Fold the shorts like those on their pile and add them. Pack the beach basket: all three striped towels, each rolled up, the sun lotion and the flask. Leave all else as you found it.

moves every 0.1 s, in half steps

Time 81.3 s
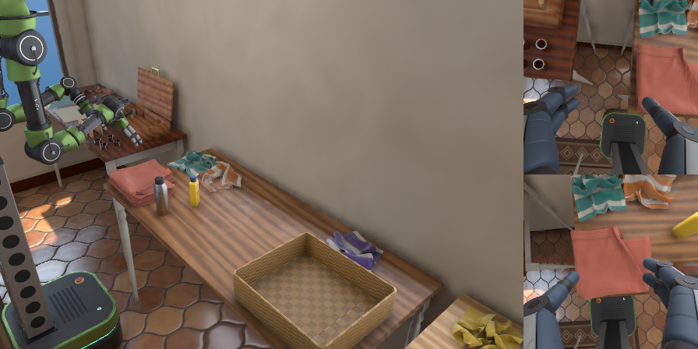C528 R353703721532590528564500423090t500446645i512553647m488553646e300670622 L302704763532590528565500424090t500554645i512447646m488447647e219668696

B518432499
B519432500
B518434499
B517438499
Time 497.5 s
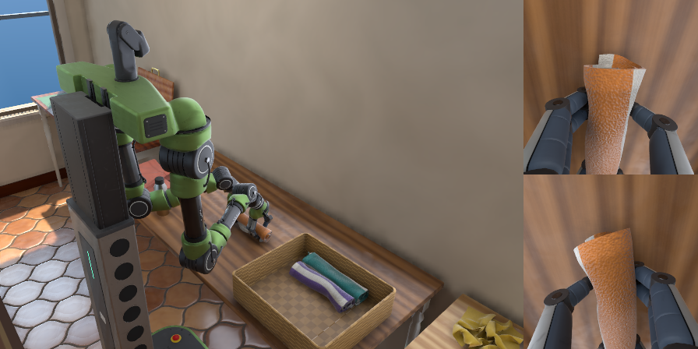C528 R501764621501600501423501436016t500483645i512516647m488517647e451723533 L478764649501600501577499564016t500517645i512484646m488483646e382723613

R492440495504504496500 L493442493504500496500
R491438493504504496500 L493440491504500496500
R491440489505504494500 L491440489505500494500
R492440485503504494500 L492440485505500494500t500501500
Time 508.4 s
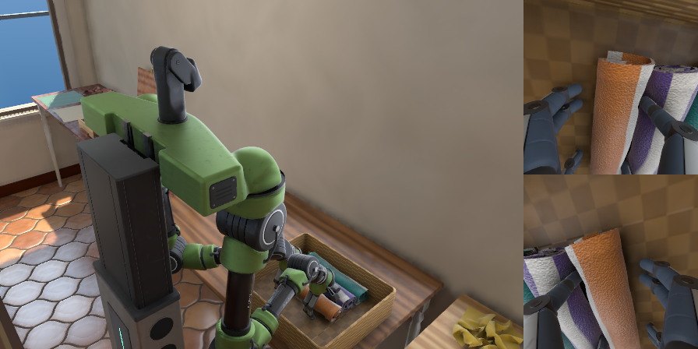C528 R554763516509599506416511447081t500451646i512549647m488548647e484721435 L530763544508599507574489566081t500550645i512452647m488452646e427723535

hold
hold
R500494500 L500494500
R500488500 L500488500
R500478500 L500478500
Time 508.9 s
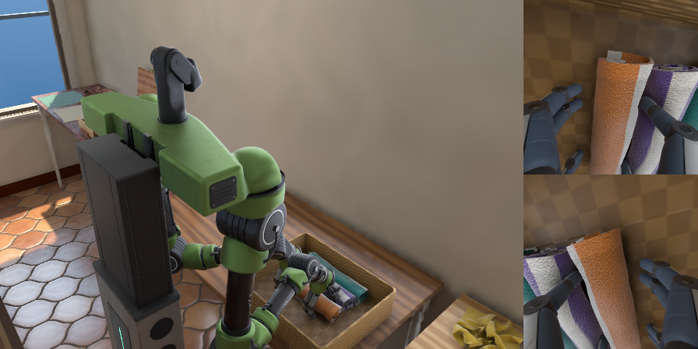C528 R554762516509599506416511447081t500451646i512548647m488548647e484721435 L530762544508599507574489566081t500550645i512452647m488452646e428723535

R500470500 L500470500
R500464500 L500466502
R500464502 L500464502
R500464502 L500464502
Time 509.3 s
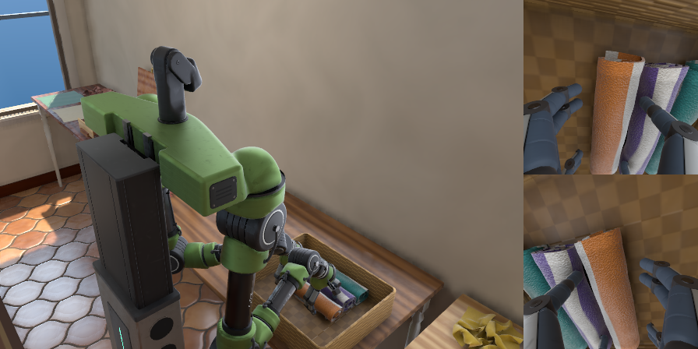C528 R554757517509599506416511447081t500451646i512548647m488548647e484721436 L530757545508599507574489566081t500550645i512452647m488452646e429723535

R500464502 L502464500
R500470500 L502470500
R500472500 L500472500
R500468500 L498466502
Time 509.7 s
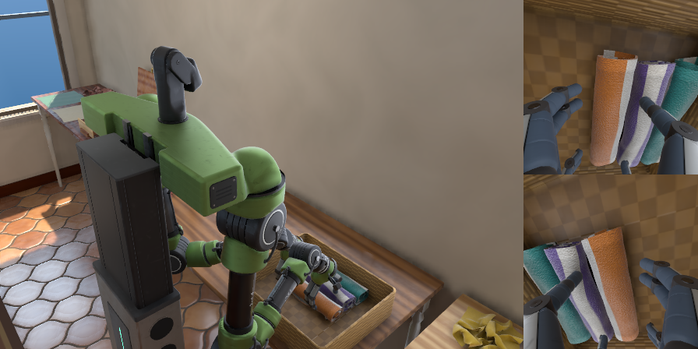C528 R554752517509599506416511447081t500451646i512548647m488548647e485722437 L531752545508599507574489566081t500550645i512452647m488452646e430723535

R500454502 L496454504500498500500
R500434504500502498500 L491436507
R497422508 L487422513502496498500
R497424512500506498500 L482424520502494498500
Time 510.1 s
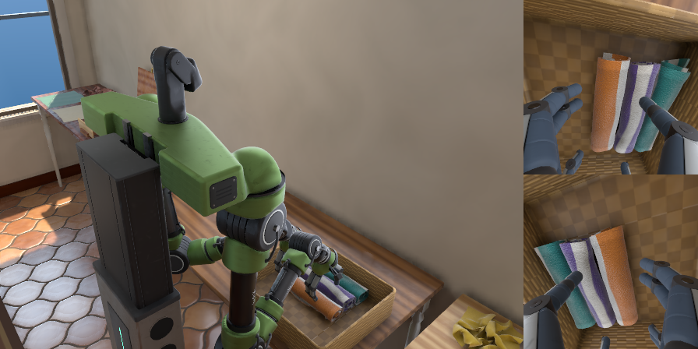C528 R554742518510599506415511448081t500451646i512548647m488548647e488722440 L530742546509599507573488567081t500550645i512452647m488452646e432723535

R494438515500508500500 L475436528502492498500
R492452521500514502500 L462450538500488500500
R487464529500518502500 L448462551500484502500
R484474535498520504500 L435472562498482502500
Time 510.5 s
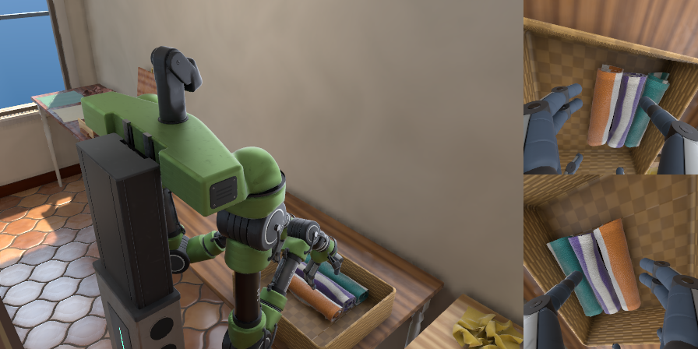C528 R553734521510599505411511455081t500451646i512548647m488548647e492723446 L524734553508599508568488572081t500550645i512452647m488452646e432723535

R482482540498522504500 L431478567498480502500
R479488542498524504500 L428486569498478502500
R477494542498528504500 L431492565498476504500
R477496544499530506500 L431498563498476504500
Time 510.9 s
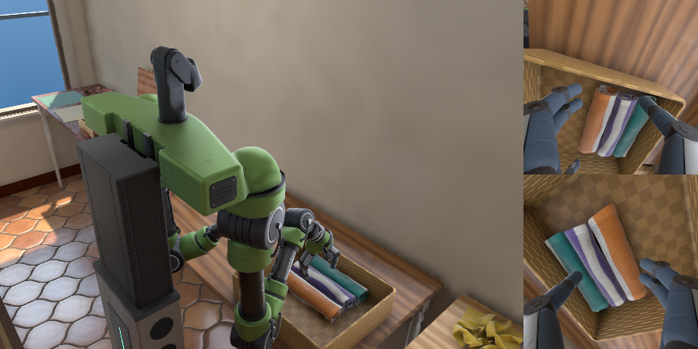C528 R551732527508600503407509466081t500451646i512548647m488548647e497723454 L514732563507600507560490579081t500550645i512452647m488452646e426723535

R475498546499532506500 L433500561498474504500
R473498547499532506500 L431500561500474502500
R471500549497532506500 L431500559500472502500
R473498543500528504500 L440498550500476502500
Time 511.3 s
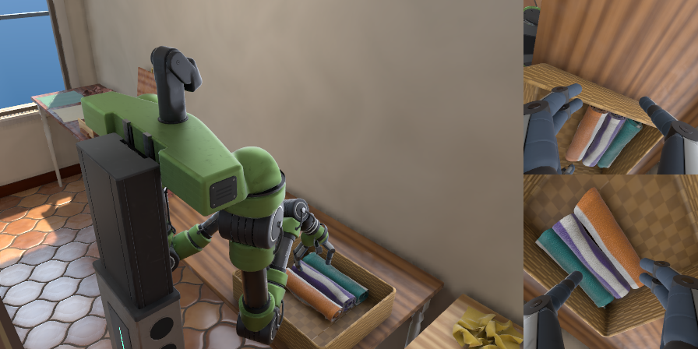C528 R546732536505600501401505485081t500451646i512548647m488548647e500722463 L501732574504600507547492588081t500550645i512452647m488452646e421723534

R478498536500522504500 L452498539498482502500
R486498521500514502500 L471498523500488502500
hold
hold
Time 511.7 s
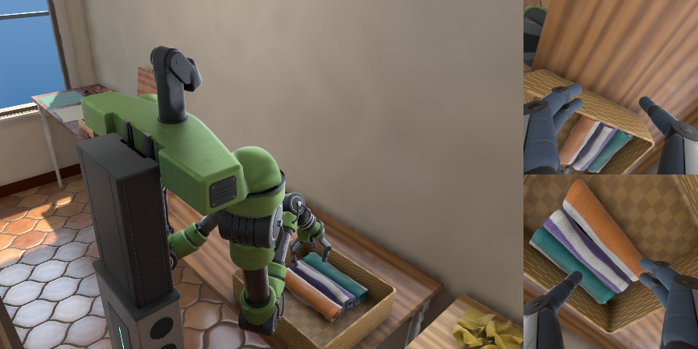C528 R544732540504600500400504493081t500451646i512548647m488548647e501721468 L497732578503600506540493591081t500550645i512452647m488452646e419723533

L498500498500500500500
hold
hold
hold
R500496498 L498494500
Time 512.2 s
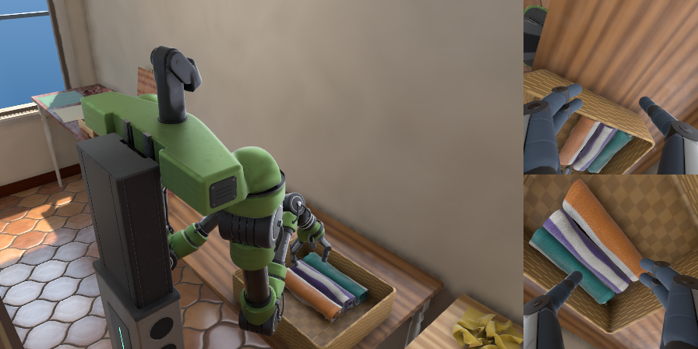C528 R544732540504600500400504493081t500451646i512548647m488548647e501721468 L497732578503600506541493591081t500550645i512452647m488452646e419723533

R500486498e500486500 L500484500e502486500
R500470498e500470500 L500470498e502470500
R498452498e500454500 L500454498e502454500
R498438498e502446504 L498438498e506448503
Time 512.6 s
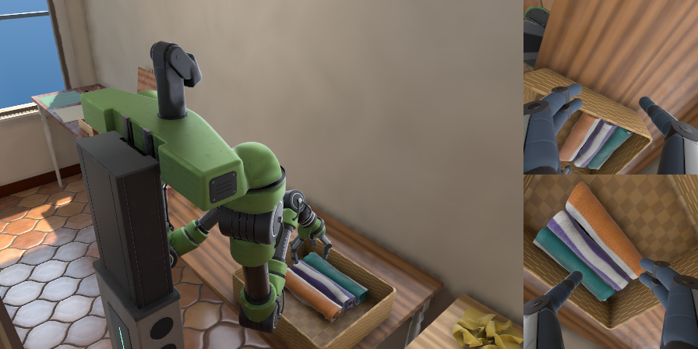C528 R544730540504600500400504493081t500451646i512548647m488548647e501718468 L497729578503600506541493591081t500550645i512452647m488452646e419719533

R498432498e501444506 L498432498e508446503
R498434500e501444506 L498434498e506446503
R498440500e502444502 L498442498e504446500
R498444498e500446500 L498444498e502446500
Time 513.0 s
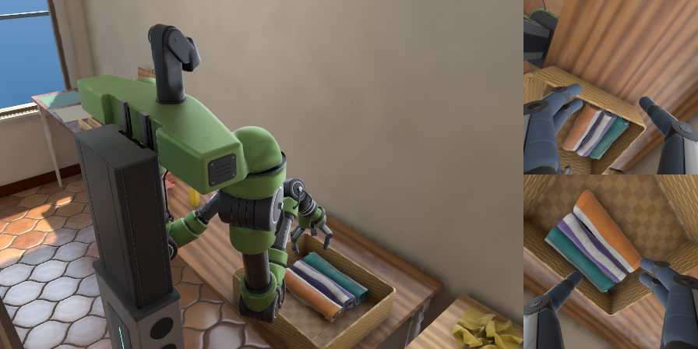C528 R544719540504600500400504493081t500451646i512548647m488548647e501709469 L497718578503600506541493591081t500550645i512452647m488452646e420711534

R498446498e500446500 L498446498e500446500
R500448498e500446498 L500446498e500446500
R500446498e500444500 L500446498e500444500
R500444498e500444500 L500444498e500444500
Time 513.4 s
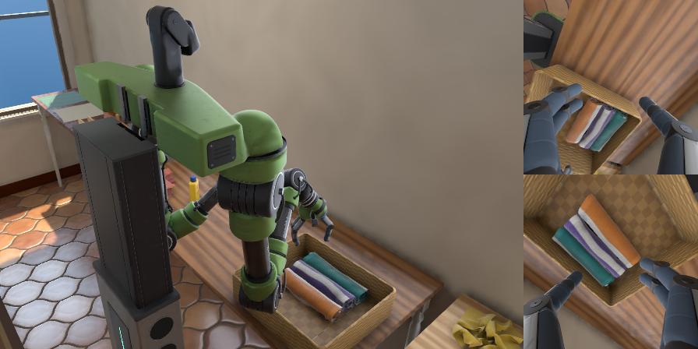C528 R544709540504600500400504493081t500451646i512548647m488548647e501700469 L497709578503600506541493591081t500550645i512452647m488452646e420702534

R498442498e500444500 L498444500e500444500
R498450498e498446498 L498450500e496444500
R498462498e499452494 L498462498e492450497
L498480498
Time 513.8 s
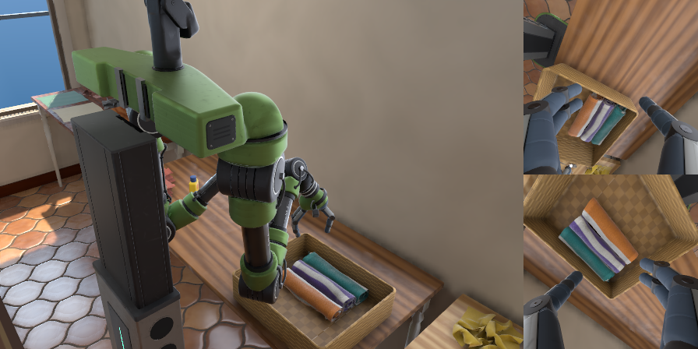C528 R544701540504600500400504493081t500451646i512548647m488548647e501691469 L497700578503600506541493591081t500550645i512452647m488452646e420693534

hold
hold
hold
hold
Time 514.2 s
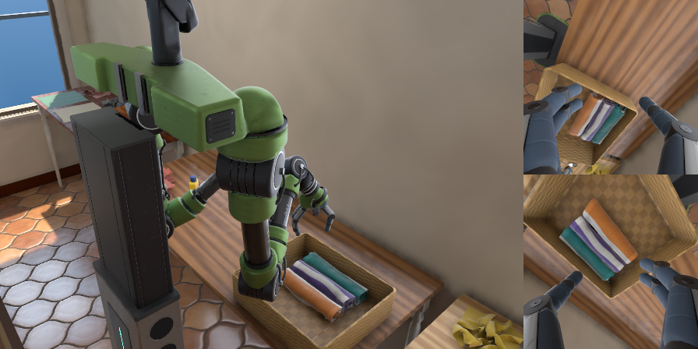C528 R544700540504600500400504493081t500451646i512548647m488548647e501689468 L497700578503600506541493591081t500550645i512452647m488452646e419691533

B500504500
B500510500
B499517500
B499523500
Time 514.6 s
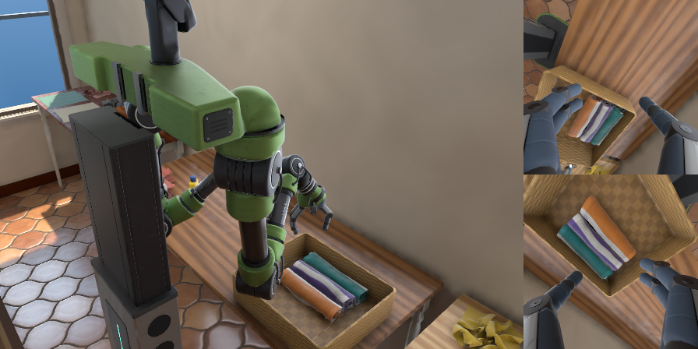C528 R542700542503600500400503493081t500451646i512548647m488548647e499689471 L494699581503600506541493591081t500550645i512452647m488452646e417691536

B499530500
B499536499
B499542499
B499546500
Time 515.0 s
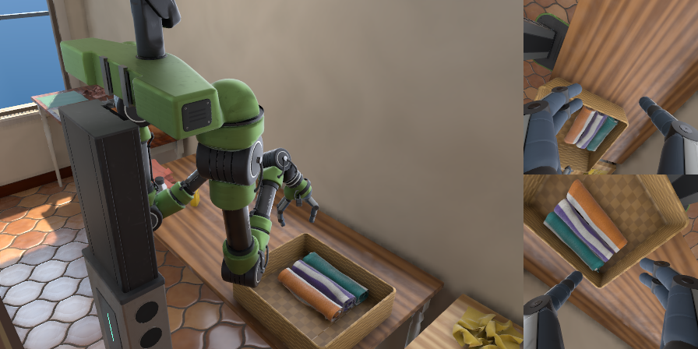C528 R531700554503600500400503493081t500451646i512548647m488548647e489689481 L484699593503600506541493591081t500550645i512452647m488452646e408691546

B498551500
B498555500
B498560499
B498563500
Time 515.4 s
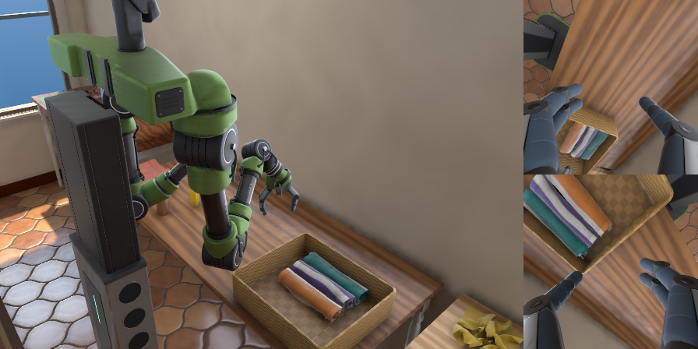C528 R516700571503600500400503493081t500451646i512548647m488548647e474689498 L468699610503600506541493591081t500550645i512452647m488452646e393691563

B498567499
B498569500
B498571499
B498572500
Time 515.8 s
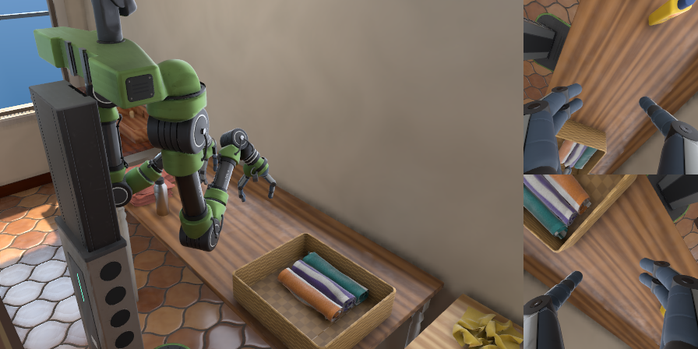C528 R496700593504600500400504494081t500451646i512548647m488548647e456689519 L449700632503600506541493591081t500550645i512452647m488452646e374691584

B498573499
B498573500
B497572499
B497571500
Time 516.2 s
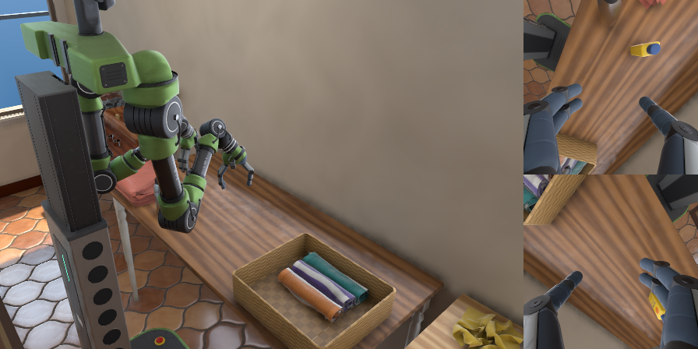C528 R477700615504600500400504494081t500451646i512548647m488548647e436689541 L430700654503600506541493591081t500550645i512452647m488452646e354691607

B498569499
B498567500
B498564499
B498561500
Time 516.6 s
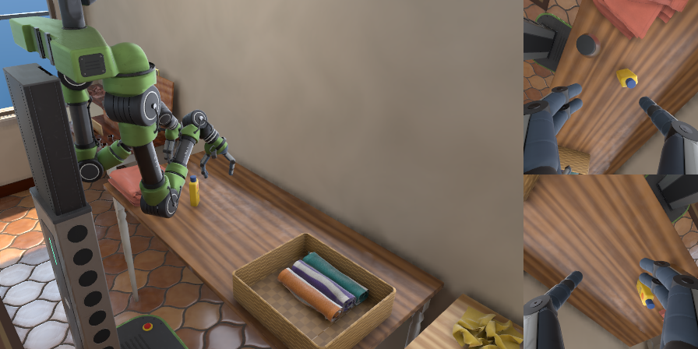C528 R458700636504600500400504494081t500451646i512548647m488548647e417689562 L411700675503600506541493591081t500550645i512452647m488452646e336691627

B499557499
B498553500
B498548500
B499543500
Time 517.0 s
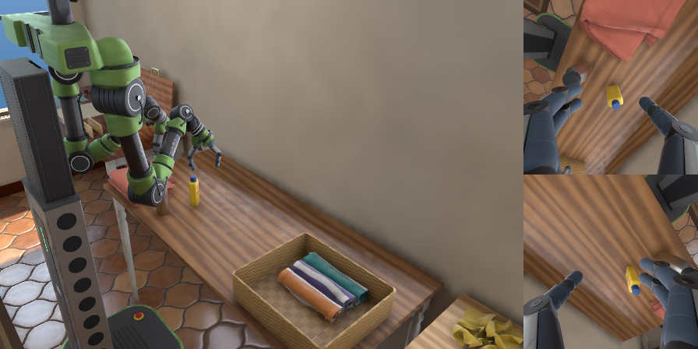C528 R446700650504600500400504494081t500451646i512548647m488548647e402689578 L399700689503600506541493591081t500550645i512452647m488452646e321691644

B499537499
B499531499
B499525500
B500519500
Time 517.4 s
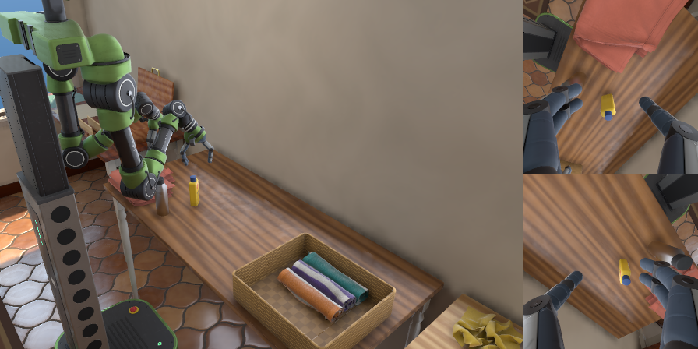C528 R436700661504600500400504494081t500451646i512548647m488548647e394689588 L389700700503600506541493591081t500550645i512452647m488452646e312691654

B500513500
hold
hold
hold
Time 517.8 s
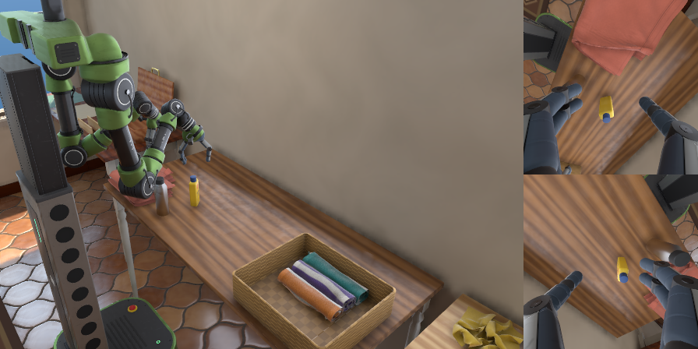C528 R435700663504600500400504494081t500451646i512548647m488548647e391689591 L388700702503600506541493591081t500550645i512452647m488452646e310691657

hold
hold
hold
R493504511500502500500t500502500i500498500m500498500 L491500507t500502500i500497500m500497500
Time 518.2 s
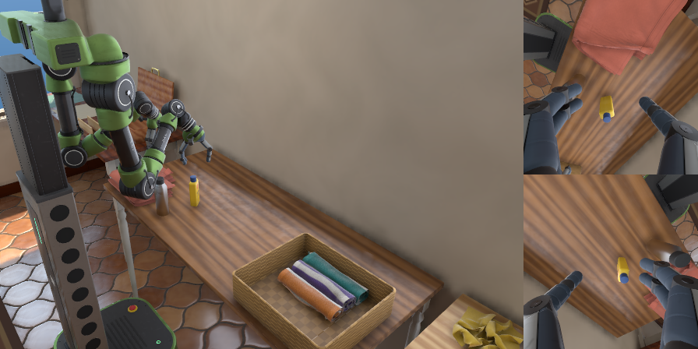C528 R435700662504600500400504494081t500451646i512548647m488548647e392689591 L388699701503600506541493591081t500550645i512452647m488452646e310691657

R489510525500504500500t500505500i500495500m500495500 L487502513t500505500i500494500m500494500
R486522541500506500500 L480504522500498500500t500505500
R482530554500508502500t500505500i500495500m500495500 L477504528
R480538560502508502500t500502500i500498500m500498500 L475506531498496502500
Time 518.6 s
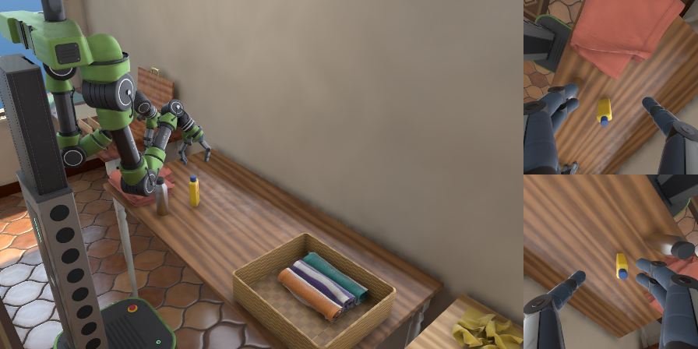C528 R433703668503600500400503497071t500455646i512544647m488544647e392688594 L386700704503600506541493591091t500554646i512446647m488447647e309691656

R480544560502510502500t500510499i500492499m500492499 L475506531
R480548556502510502500t500504500i500497500m500497500 L475508528
R481550550500510502500t500512498i500491499m500490499 L477508524500498500500
R481554544500508502500t500496500i500502500m500502500 L480508518
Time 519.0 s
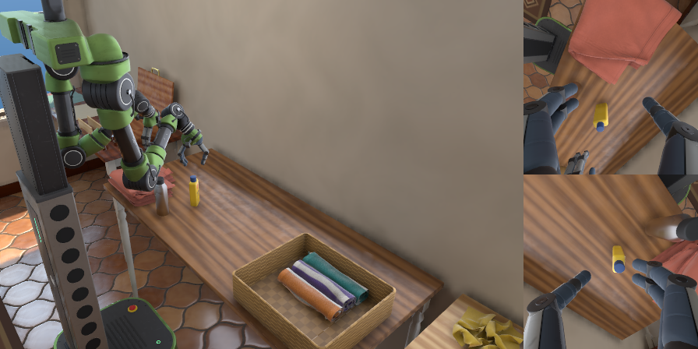C528 R430712678502600499400502503054t500465645i512537646m488536646e392687600 L382702710502600505539495592091t500555646i512446647m488447647e308691655

R484558541502508502500 L484508516500496500500
R484564537502508502500t500493501 L487508513
R486566533 L489506511
R489560525502506502500 L491506507500498500500
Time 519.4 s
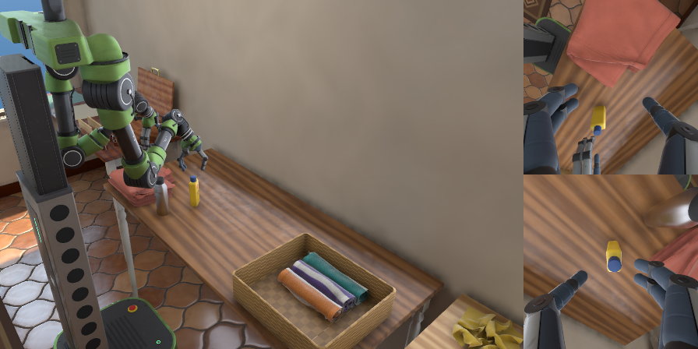C528 R427722685501600499400501507065t500458646i512541646m488540646e392686604 L379703712502600505538495592091t500555646i512446647m488447647e307691654

R492546519 L493504505
R495528510 L496502502
hold
hold
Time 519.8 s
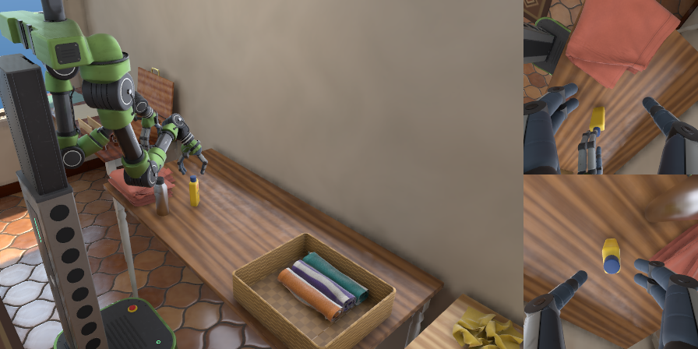C528 R427727687500600500400500508066t500458646i512541646m488541646e392685605 L379704713502600505537495593091t500555646i512446647m488447647e307690653

R498500498
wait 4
L500498496
hold
hold
hold
R500508498
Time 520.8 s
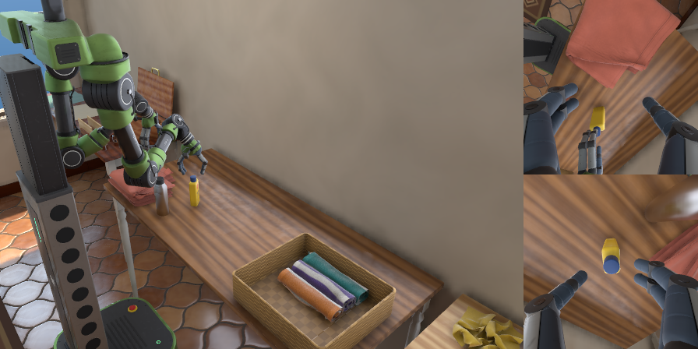C528 R427727687500600500400500508066t500458646i512541646m488541646e392685605 L379704713502600505537495593091t500555646i512446647m488447647e307690654

R500518498
R500532498
R498544496
R498550496
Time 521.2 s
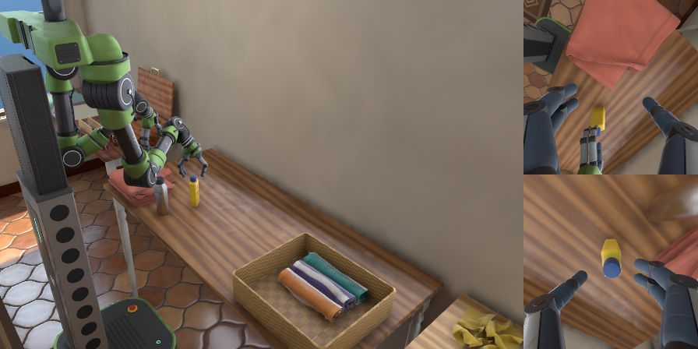C528 R427732687500600500400500508066t500458646i512541646m488541646e392686604 L379704713502600505537495593091t500555646i512446647m488447647e307690654

R498554496
R498554498
R498554498
R498546498
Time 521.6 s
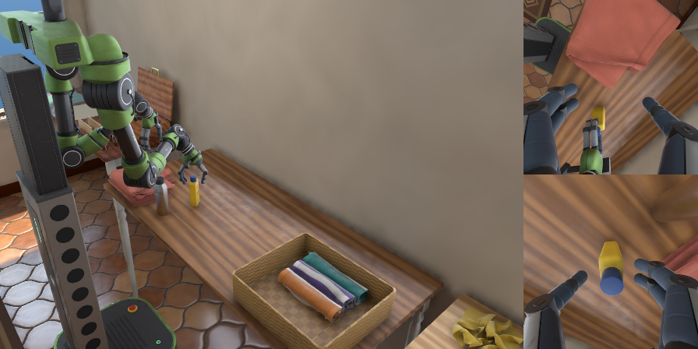C528 R427741687500600500400500508066t500458646i512541646m488541646e392686603 L379704713502600505537495593091t500555646i512446647m488447647e307690654

R500536498
R500520498
hold
hold
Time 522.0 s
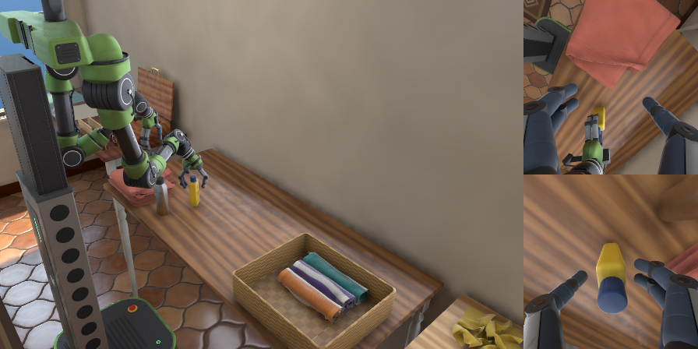C528 R427745687500600500400500508066t500458646i512541646m488541646e392686603 L379704713502600505537495593091t500555646i512446647m488447647e307690654

R498500498
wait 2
Rt500505500i500495500m500495500
hold
Rt500505500i500495500m500495500
Rt500505500i500495500m500495500
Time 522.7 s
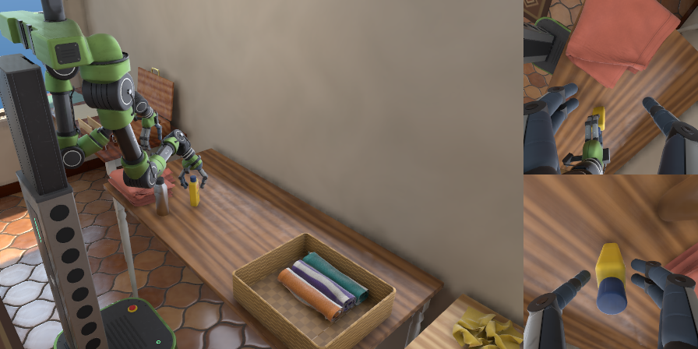C528 R427746687500600500400500508056t500463646i512536646m488536646e392686603 L379704713502600505537495593091t500555646i512446647m488447647e307690654

Rt500505500i500495500m500495500
Rt500505500i500495500m500495500
Rt500505500i500495500m500495500
Rt500505500i500495500m500495500
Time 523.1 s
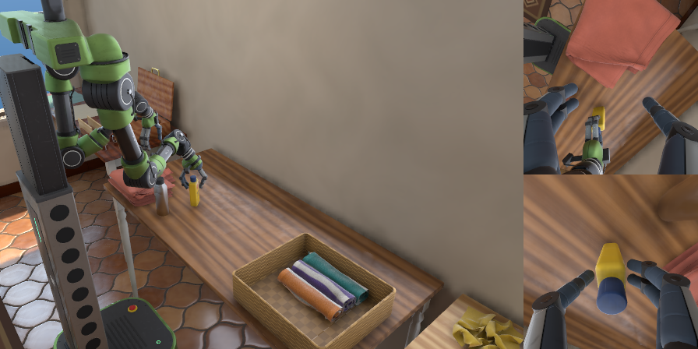C528 R427746687500600500400500508044t500469646i512530646m488530646e392686603 L379704713502600505537495593091t500555646i512446647m488447647e307690654

Rt500505500i500495500m500496500
Rt500505500i500495500m500496500
Rt500506500i500495500m500496500
Rt500505500i500495500m500496500
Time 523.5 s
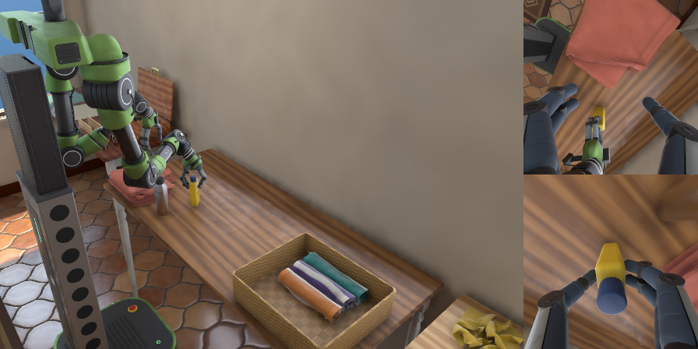C528 R427746687500600500400500508034t500474646i512526646m488526646e392686603 L379704713502600505537495593091t500555646i512446647m488447647e307690654

Rt500506500i500501500m500496500
Rt500501500i500501500m500496500
Rt500503499i500497500m500499500
Rt500506498i500494499m500496499
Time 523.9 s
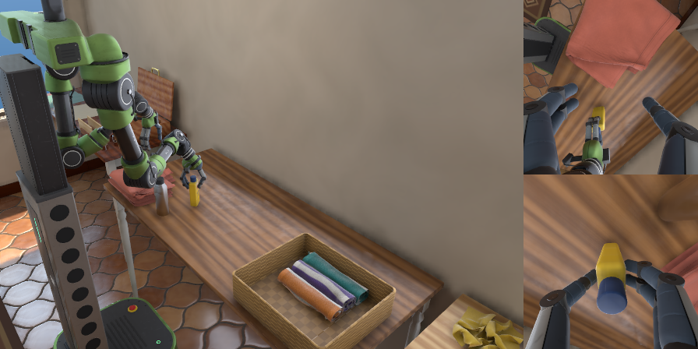C528 R427746687500600500400500508031t500477646i512525647m488524647e392686603 L379704713502600505537495593091t500555646i512446647m488447647e307690654

Rt500510496i500492498m500494498
Rt500509497m500493498
Rt500509497i500492498m500493498
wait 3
R500488498
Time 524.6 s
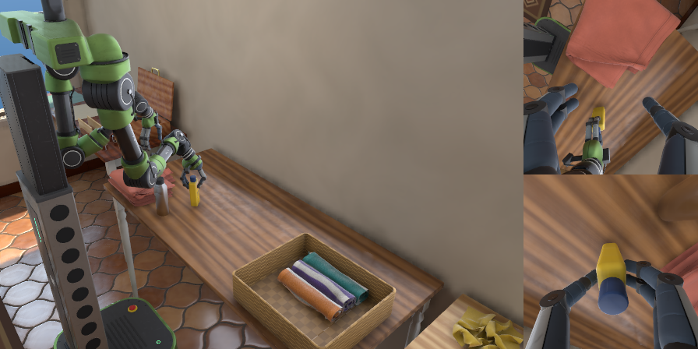C528 R427746687500600500400500508029t500478645i512524647m488524646e392686603 L379704713502600505537495593091t500555646i512446647m488447647e307690654

R500474496
R500454496
R501442494
R503434492500498500500 L498498496
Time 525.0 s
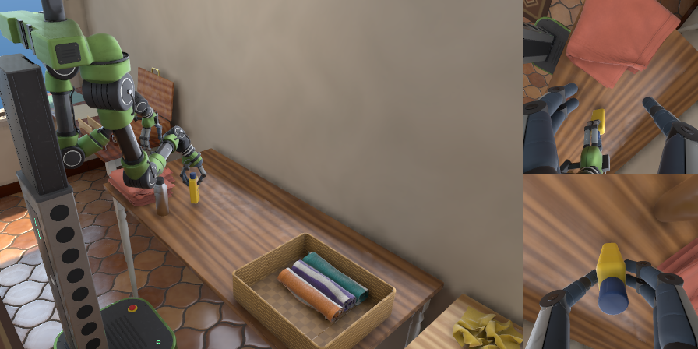C528 R427740686500600500400500508029t500478645i512524647m488524646e392686603 L379704713502600505537495593091t500555646i512446647m488447647e307690654

R505434486500496500500 L499498494500502500500
R510434481500492500500 L501500490500504500500
R513436471498490500500 L502500484
R518438464500488500500 L502500480500504500500
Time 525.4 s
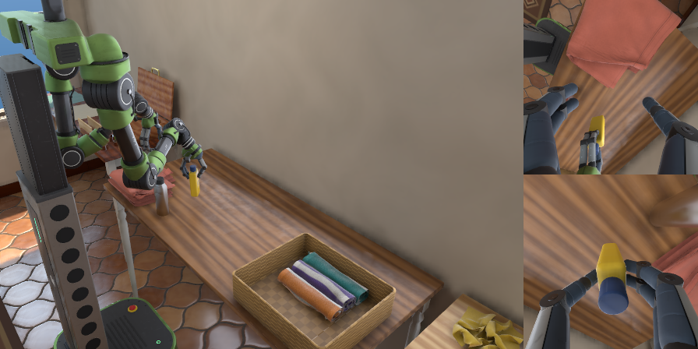C528 R428731685500600500400500506029t500478645i512524647m488524646e392687601 L379704712502600504539495592091t500555646i512446647m488447647e307690653

R521440456500488500500 L503500476498504502500
R523444452500488500500 L503500472498504502500
R524450448500488500500 L503500470498504502500
R524454448500488500500 L503500468498506500500
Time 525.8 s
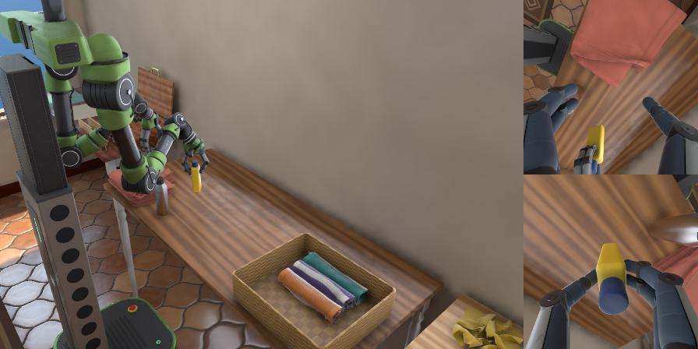C528 R431722678500600500400500499029t500478645i512524647m488524646e392688596 L380704709502600504541496591091t500555646i512446647m488447647e305690653

R524460446500488500500 L506502464500506500500
R524464444500486500500 L509504457500508500500
R527468438498484500500 L513504449500508500500
R527470434498482500500 L518506440498510500500
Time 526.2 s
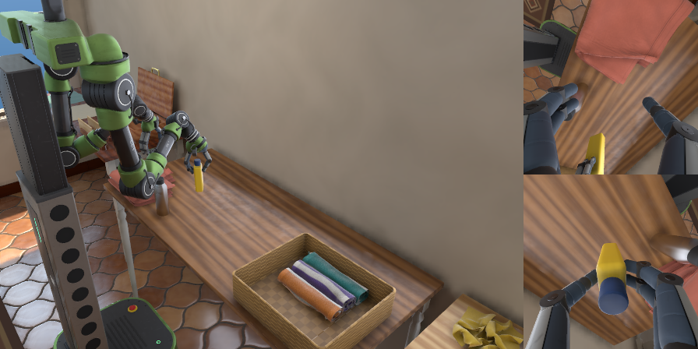C528 R435716670500600500400500492029t500478645i512524647m488524646e391689590 L381704703502600503544496590091t500555646i512446647m488447647e303690653

R527472432500482498500 L523508434498510502500
R525474434500482498500 L526510428498510502500
R523478436500484500500 L526512428498508502500
R520482444500486500500 L524514430498508500500
